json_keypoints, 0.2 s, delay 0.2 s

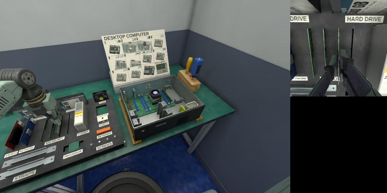R 687 256 42, 1 0 -100, 1 -100 0, 2. Base. Camera 233 -29 513, 67 -26 -69, -36 -93 0
{"arm": {"points": [686.6, 255.9, 162.5, 687.1, 267.1, 42.5, 687.3, 244.8, 42.5]}, "base": [0.0, 0.0, 0.000]}

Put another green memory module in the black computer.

{"arm": {"points": [687.1, 207.1, 220.8, 687.6, 217.2, 100.8, 687.8, 197.2, 100.8]}, "base": [0.0, 0.1, 0.000]}
